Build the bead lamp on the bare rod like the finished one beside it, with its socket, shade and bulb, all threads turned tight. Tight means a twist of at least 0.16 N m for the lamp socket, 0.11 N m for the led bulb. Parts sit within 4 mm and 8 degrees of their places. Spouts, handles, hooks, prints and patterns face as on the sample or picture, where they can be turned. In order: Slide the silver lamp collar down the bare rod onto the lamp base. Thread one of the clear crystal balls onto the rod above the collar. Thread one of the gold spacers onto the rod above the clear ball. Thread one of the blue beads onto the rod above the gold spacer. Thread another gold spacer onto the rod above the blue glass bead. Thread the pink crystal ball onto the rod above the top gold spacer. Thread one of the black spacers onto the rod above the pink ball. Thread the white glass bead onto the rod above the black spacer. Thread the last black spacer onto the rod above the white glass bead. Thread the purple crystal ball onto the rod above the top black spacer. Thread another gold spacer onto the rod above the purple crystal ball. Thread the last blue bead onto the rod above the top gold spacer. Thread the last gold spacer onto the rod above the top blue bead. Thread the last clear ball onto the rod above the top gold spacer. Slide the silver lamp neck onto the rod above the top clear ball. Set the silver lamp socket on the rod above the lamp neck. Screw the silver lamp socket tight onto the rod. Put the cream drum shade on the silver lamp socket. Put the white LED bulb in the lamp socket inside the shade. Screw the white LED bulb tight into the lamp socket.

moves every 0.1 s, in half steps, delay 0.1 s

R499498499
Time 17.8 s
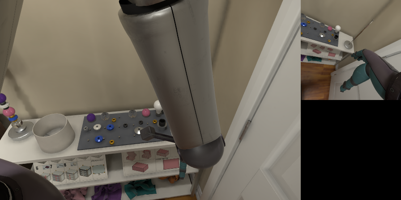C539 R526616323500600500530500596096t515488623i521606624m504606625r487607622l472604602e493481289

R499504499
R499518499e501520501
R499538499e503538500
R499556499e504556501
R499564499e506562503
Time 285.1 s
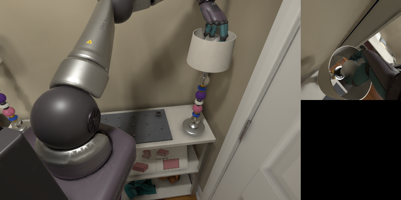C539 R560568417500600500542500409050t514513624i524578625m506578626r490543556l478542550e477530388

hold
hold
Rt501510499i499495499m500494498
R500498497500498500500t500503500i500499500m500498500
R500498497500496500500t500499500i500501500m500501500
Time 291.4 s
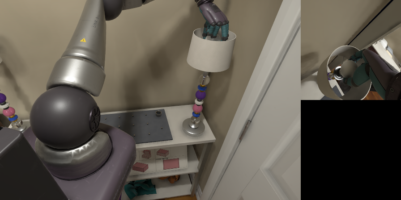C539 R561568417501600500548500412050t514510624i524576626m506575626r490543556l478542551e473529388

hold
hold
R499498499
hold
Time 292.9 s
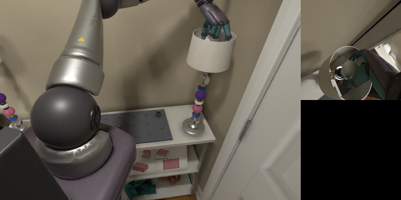C539 R561568418499600501579501438069t515505624i524589625m506589625r490540563l479540556e460521385

R500498497500354497500r500500502e460372413
R501500499500354497500l500500501
R500500500503358497500l500500501
R500500500503362497500
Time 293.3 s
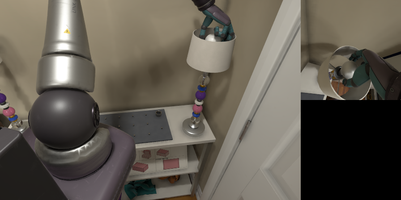C539 R561568418498600500600502503068t515505624i524588625m506588625r490540566l478540558e455506375

R500496500503364497500e620398366
R499490501503364497500
R499488501504362496500l501499501
R497486503506358497500
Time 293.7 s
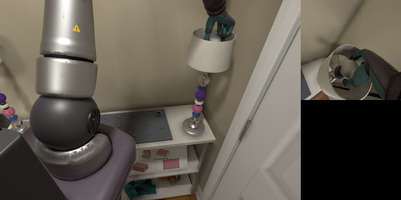C539 R561569418498600498564503577068t515505624i524588625m506588625r490540566l478540559e477487351

R497488500507356499500e624524471
R497490500506354500500
R499492499504364501500
R499494496504382501500
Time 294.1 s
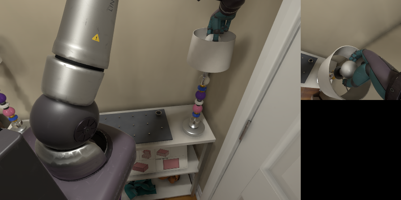C539 R560568419501600499492501600068t515505624i524588625m506588625r490540566l479539560e496492348

R499496493503416503500
R499496493501452501500
R499496496501478501500
hold
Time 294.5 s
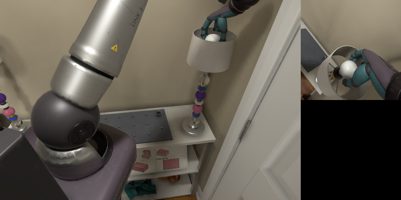C539 R560567418500600500450500587068t515505624i524588625m506588625r490540566l479539560e504497350

hold
hold
Rt500506500i500494500m500495500
hold
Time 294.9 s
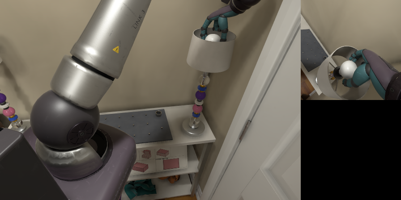C539 R560567418500600500447500585067t515505624i524588625m506588625r490540566l479539560e505498350

Rt500505500i500494500m500495500
Rt500500501i500495500m500495500
Rt500499500i500495500m500495500
Ri500495500m500495500
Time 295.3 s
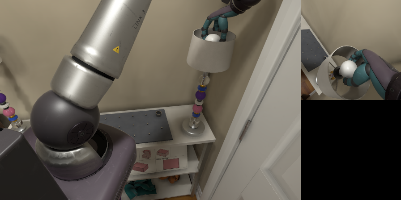C539 R560567418500600500447500585057t515509624i524580625m506582626r490540566l479539560e505498350

Rt500499500i500500501m500495500
Ri500501500m500495500
Rt500501500i500499500m500499500
Rt501507500i500496500m500497499r500500499l500500499
Rt501513499i500494499m500495498r500500497l500500498
Rt501516499i499493499m500493498l501500497
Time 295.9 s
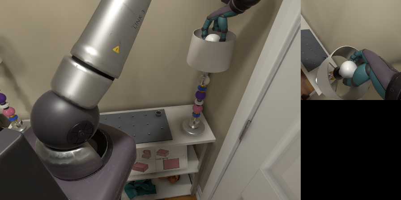C539 R560567418500600500447500585054t515508625i524578626m506577626r490540566l479539559e505498350

R499498496500506500500i499493499m500493498r500500497
R497498497500528500500t501515499i499491499m500491498r500500497l501501497
R499498499500558500500r500500497
R499498499500594500500r500500497l500500498
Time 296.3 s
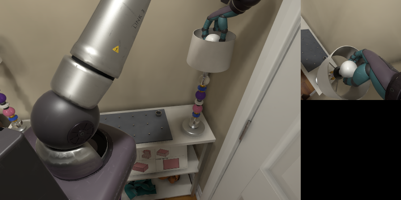C539 R560567418500600500450500587051t515511625i524577625m506576625r490540562l479539556e504497350

R500498497500620500500r500500497l500500498e398440487
R500500497500638500500
R500500497500644500500m500492498r500501498l500501498
R499500496500642500500
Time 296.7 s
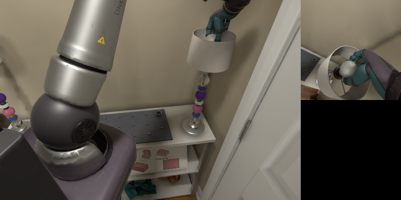C539 R561567418499600500506501600051t514510625i524576625m506575625r490540559l479540553e491489347

R499500496500636500500e372506559
R499502496500630497500r499501499l500501499
R500500497499628499500
R499498499499630499500e377606634
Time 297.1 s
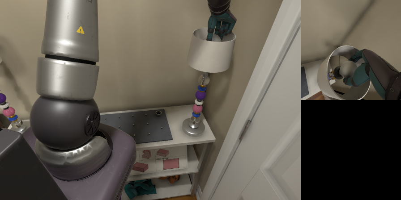C539 R561568418498600500573501568051t514510625i524576625m506575625r490541557l479541552e472487354

R499498499497638497500r500501499
R496498499497644497500
R496498499497648497500
R496498499497648497500
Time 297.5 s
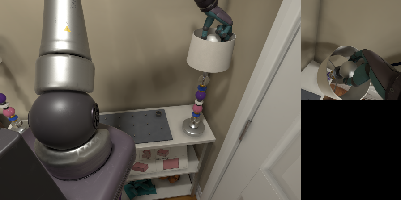C539 R561567417498600501600502492051t514510625i524576625m506575625r490542556l478541551e455511379

R497498500497648497500t504516499r500501499
R496498499497638500500
R497498497497620500500
R497498497499588501500
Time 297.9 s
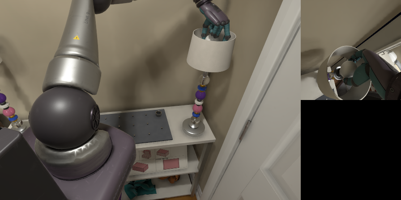C539 R561567417500600501565501424051t514510625i524577625m506576625r490543556l478541551e469526388

R499498496499552501500
hold
hold
R499498499
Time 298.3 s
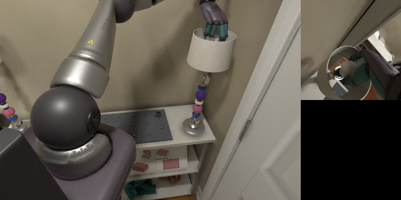C539 R560567417500600501539500408051t514510625i524577625m506576625r490543556l478541551e477529387

hold
Rt503512499i499494499m500494499
Rt501504500i500498500m500498500
R500498500500498500500t500499500i500501500m500501500
R500498500500496500500t500497500i500503500m500503500
R500498500500492500500t500495500i500504500m500504500
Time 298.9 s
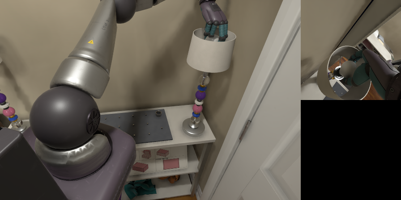C539 R560567417500600501538501408053t514510625i524578626m506577626r490543556l478541551e478529387

R500500500499472501500t501492500i500511500m500511499r500499504l500500503e468500505
R501500499500446500500t501497500i500508500m501512499r500499503l500499503
R501498499500410500500t501501500m501506500r500498506l501498506
R500496497500384500500r500499504
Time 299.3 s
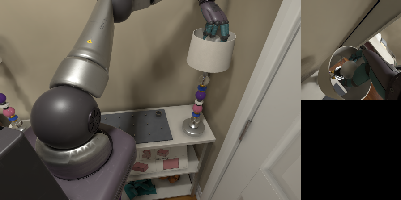C539 R561568417500600500549501413070t514503625i524588626m506588625r490542559l478541553e474528388

R497498497499366499500m500498500l500500503
R500500497500360497500r500500502l500500502e415398439
R499502499500358497500r500500502
R501502499500358497500r500500502
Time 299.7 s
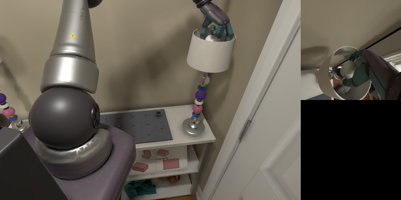C539 R561567418499600501593502462068t515506625i524588626m506588625r490541563l478540558e457516383

R500502500500360497500r500500502l500500501
R500500500503364497500
R500496500503366497500e615396366
R497492500503368497500
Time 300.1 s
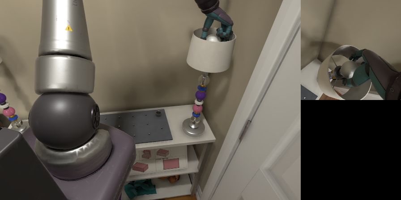C539 R561569418498600499589502545068t515506625i524588626m506588625r490541565l478539559e466491360

R497490500503366497500
R497490503504362499500
R499490501506358500500e626518464
R499490501506356500500e623540492
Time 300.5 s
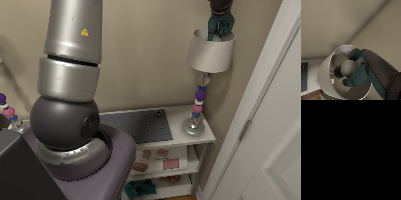C539 R560568418499600497545503589068t515506625i524588626m506588625r490541566l478539559e481486349

R499492499506366500500e613554507
R497494497504384501500e598558515
R497496494504418501500
R499496493503452503500
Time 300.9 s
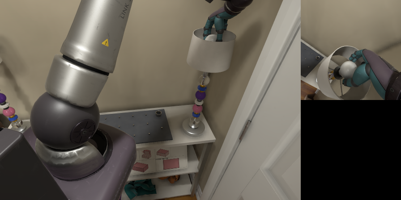C539 R560568419501600499473501596068t515506625i524588626m506588625r490541566l478539559e498493348

R499498496
hold
hold
hold
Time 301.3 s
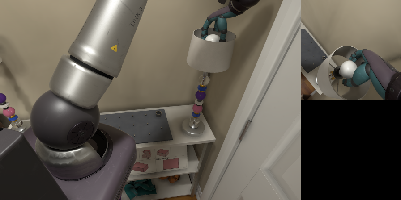C539 R560567418500600500454500589068t515506625i524588626m506588625r490541566l478539559e504497349

Rt500504500i500496500m500495500
hold
Ri500496500m500495500
Rt500503500i500496500m500495500
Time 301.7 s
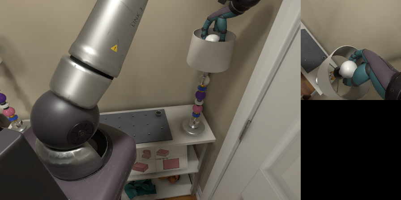C539 R560568418500600500454500589061t515509625i524585626m506584625r490541566l478539559e504497349

Rt500503500i500496500m500495500
Rt500499500i500495500m500495500
Ri500495500m500495500
Ri500495500m500499500
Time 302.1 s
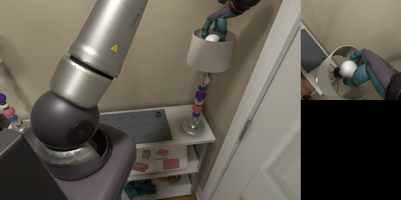C539 R560567418500600500454500589055t515508625i524579626m506578625r490541566l478539559e504497349

Ri500495500m500501500
Rt500505500i500498500m500498500
Rt501512499i499496499m500494498r500500498l501500498
Rt501519498i499492498m500491497r500500497
R499498496500504500500m500492498l501500497
R499498499500524500500t501518498i499489498m500490498r500500497
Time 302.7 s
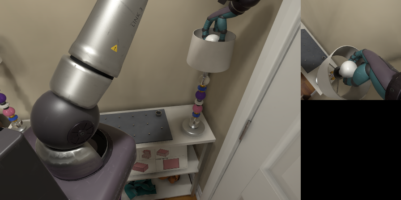C539 R560568418500600500454500589051t515511624i524577625m506577625r490541564l479539558e504497349

R499498499500552500500i499489499r500500497l500500498
R499498499500584500500r500500497l500500498
R500498497500608500500r500500497l500501498
R500500497500622500500
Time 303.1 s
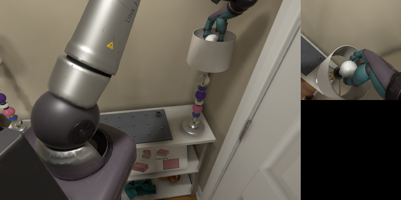C539 R560568418499600500474500597051t515510624i524576625m506576625r490540560l479540555e499493348

R500500497500628500500r500501497l500501498e387464509
R499500496499630499500
R499502496499628499500
R499504496499626499500t503518498r499501499l500501498
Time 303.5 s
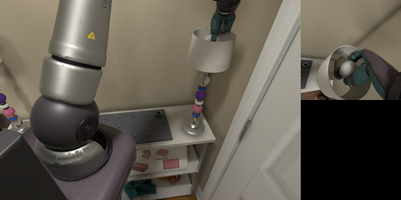C539 R561568418499600500549501587051t514510624i524576626m506576625r490541557l478541552e478486350

R500504497499626499500e372560610
R499502499499628499500
R497500500499628499500
R497500500499616496500e422626619
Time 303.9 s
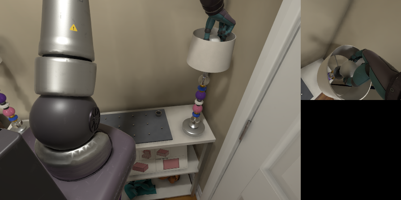C539 R561568417498600500590502544050t515511624i524576626m506575625r490542556l478542551e464492362

R497500500499596496500
R497500500497564497500
R497500500499536499500
hold
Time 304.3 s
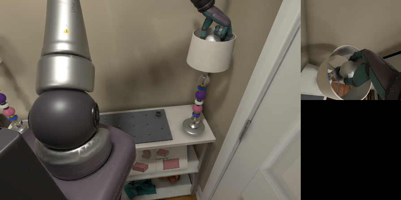C539 R561568417500600501599500489050t513510624i524576626m506575625r490542556l478542551e454509378

hold
hold
Rt505519498r500501499
R499502501499508501500
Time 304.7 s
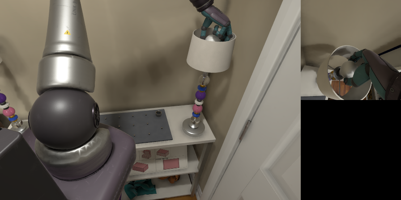C539 R561568417500600501598500482050t513510624i524576626m506576625r490542556l478542551e454511379

R499502501499526501500
R499502501499552501500
R499502501500580500500
R497502500500592500500
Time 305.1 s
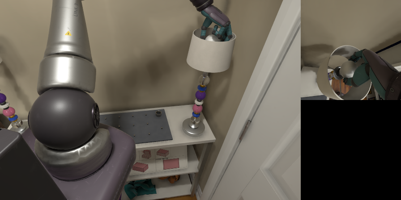C539 R561568417500600501596500471050t514511624i524576626m506576625r490543556l478542551e455514381

R497502500499590501500
R497502497499570501500
R499502499499544501500t508518498
hold
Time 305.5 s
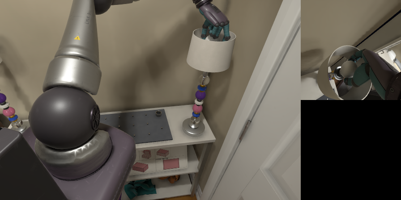C539 R561568417500600501572500431050t512511624i524576626m506576625r490543556l478542551e464524387

hold
Rt510518498m499490498
R501500499499502501500
hold
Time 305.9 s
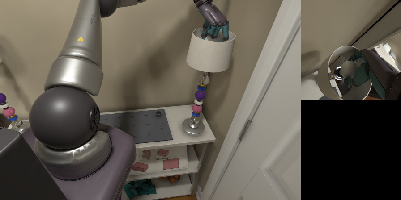C539 R560568417500600501566500425050t511511624i524576626m506576625r490543556l478542551e466525387

Rt511518498
hold
R500502497500512500500
R500502497500522500500
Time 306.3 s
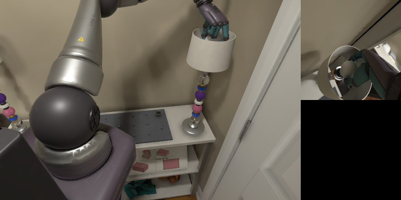C539 R560568418500600501566500425050t514510624i524576626m506575625r490543556l478542551e466525387

R501502496499524501500
hold
hold
R503500494
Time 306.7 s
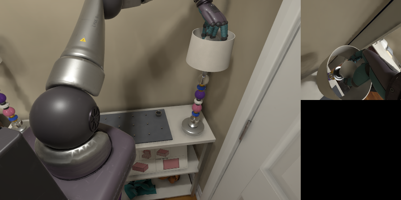C539 R560568418500600501559500419050t514510624i524575626m506574625r490543556l478542551e469526388

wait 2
Rt506511500i499495499m500496499
R503498494500504500500t501501500i500499500m500499500
R503480494t500498500i500502500m500502500e513504501
R503458494t500497500i500505500m500504500
